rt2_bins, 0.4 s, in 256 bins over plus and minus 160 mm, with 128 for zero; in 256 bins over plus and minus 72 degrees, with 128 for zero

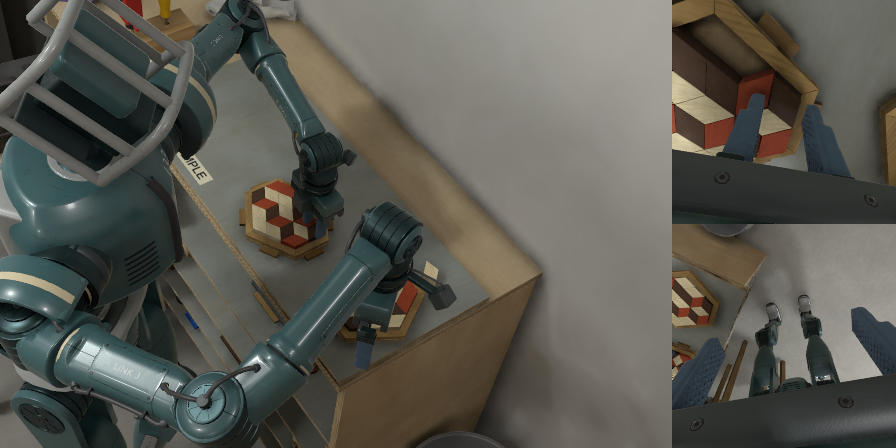R 476 -69 396, 0 0 -100, 0 -100 0, 110. L 294 346 59, 0 2 -100, 77 -64 -1, 34. Base. Camera 532 -825 1527, -10 63 -77, 96 26 8

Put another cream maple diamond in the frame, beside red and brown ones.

0 128 128 128 128 128 128 0 168 126 137 127 128 144 166 128 128 128
